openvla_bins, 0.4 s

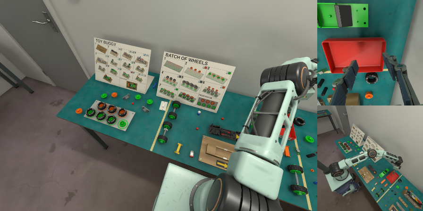R 719 8 786, 23 57 79, 8 -82 57, 63. Base. Camera 767, 0 -57 -82

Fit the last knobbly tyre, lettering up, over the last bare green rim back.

128 128 128 128 128 128 116 128 78 128
